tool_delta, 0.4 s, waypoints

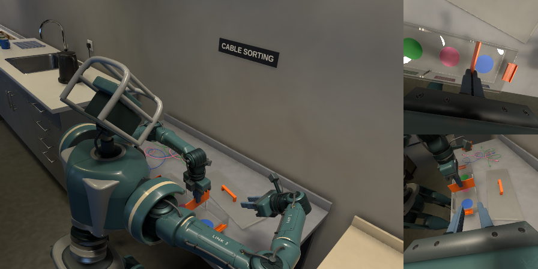R 214 707 815, -59 54 60, 71 -1 70, 31. L 37 804 928, 8 99 7, 69 -1 -72, 2. Base. Camera 917, 3 48 88, 100 -7 0

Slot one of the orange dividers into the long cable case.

R500500500 L500492507500500499498 B500500500
